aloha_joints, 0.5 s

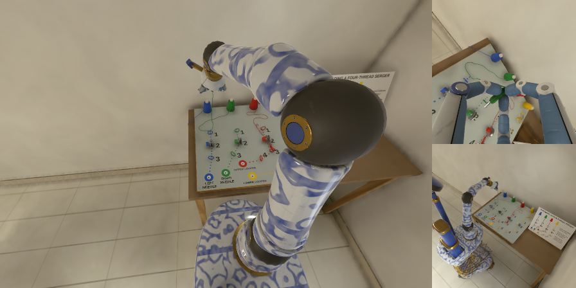R joints 14 6 30 100 -23 34 90, 613 92 1070, 69 1 -73, 36 -87 33, 9, tips 0 -13 132, 9 5 131, -12 6 132. Torso joints 412. Base. Head -6 51. Camera 15 143 1430, 62 -7 -78, -11 -99 0
[0.243, 0.113, 0.521, 1.739, -0.408, 0.595, 1.570, 0.06, 0.000, -0.013, 0.132, 0.009, 0.005, 0.131, -0.012, 0.006, 0.132, 0.412, 0.000, 0.000, 0.000, -0.113, 0.897]

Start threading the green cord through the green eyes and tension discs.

[0.393, 0.207, 0.590, 1.732, -0.351, 0.633, 1.449, 0.04, 0.000, -0.012, 0.131, 0.009, 0.005, 0.131, -0.010, 0.004, 0.131, 0.412, 0.000, 0.000, 0.000, -0.111, 0.897]
